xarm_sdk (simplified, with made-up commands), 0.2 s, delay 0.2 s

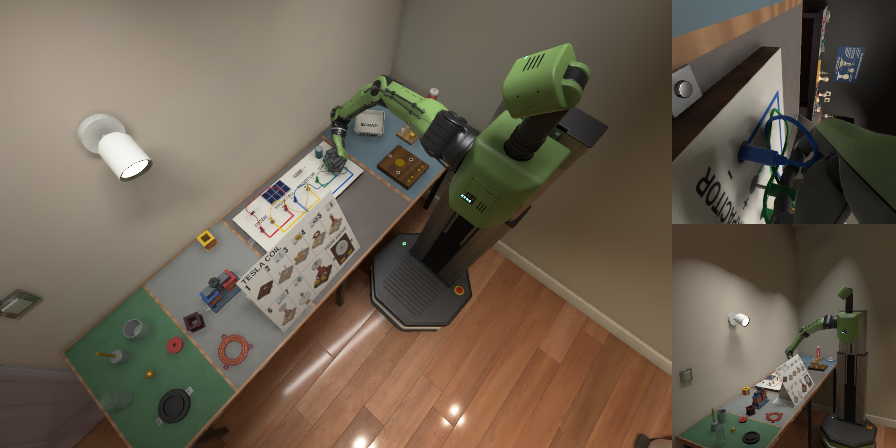R 142 -549 52, 84 -9 -53, 10 100 0, 1, tips 18 34 107, 20 55 108, 7 45 62, -10 43 55. Base. Camera 710 51 1238, -31 -30 -90, -71 71 1
arm.set_servo_cartesian([142.0, -548.8, 52.2, -179.7, 57.9, 174.5])
arm.set_gripper_position(6)
arm.move_thumb(17.9, 34.3, 107.0)
arm.move_index(20.3, 54.8, 108.4)
arm.move_middle(6.5, 45.2, 61.8)
arm.move_ring(-9.9, 43.0, 55.1)
base.move(0.0, 0.0, 0.0)

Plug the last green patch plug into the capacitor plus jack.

arm.set_servo_cartesian([141.9, -548.5, 47.3, -179.7, 57.9, 173.8])
arm.set_gripper_position(0)
arm.move_thumb(18.8, 45.6, 101.0)
arm.move_index(20.9, 44.8, 102.1)
arm.move_middle(6.5, 44.4, 62.2)
arm.move_ring(-9.8, 42.9, 55.1)
